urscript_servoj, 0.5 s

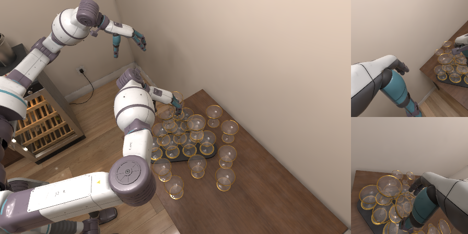R joints 112 10 -95 97 -124 98 -70, 704 155 238, 1 0 -100, 92 -40 1, 91, tips 22 2 153, 30 114 155, 6 113 155. L joints 62 71 -13 118 69 -91 31, 620 445 406, 0 0 -100, -100 0 0, 119, tips 21 13 152, 30 -130 154, 6 -130 154. Torso joints 495. Camera 644 -530 1123, 8 58 -81, 95 -29 -11
servoj([1.9591, 0.1672, -1.6625, 1.6942, -2.1707, 1.7138, -1.2255]) # right
rq_move(59) # right
set_thumb([0.022, 0.002, 0.153]) # right
set_index([0.030, 0.114, 0.155]) # right
set_middle([0.006, 0.113, 0.155]) # right
servoj([1.0751, 1.2463, -0.2250, 2.0614, 1.2128, -1.5906, 0.5342]) # left
rq_move(0) # left
set_thumb([0.021, 0.013, 0.152]) # left
set_index([0.030, -0.130, 0.154]) # left
set_middle([0.006, -0.130, 0.154]) # left
set_torso([0.495])

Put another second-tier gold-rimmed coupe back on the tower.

servoj([2.0047, 0.2190, -1.6454, 1.5492, -2.1537, 1.5767, -1.4714]) # right
rq_move(20) # right
set_thumb([0.022, -0.007, 0.153]) # right
set_index([0.030, 0.122, 0.155]) # right
set_middle([0.006, 0.123, 0.155]) # right
servoj([1.0737, 1.2470, -0.2244, 2.0612, 1.2132, -1.5897, 0.5339]) # left
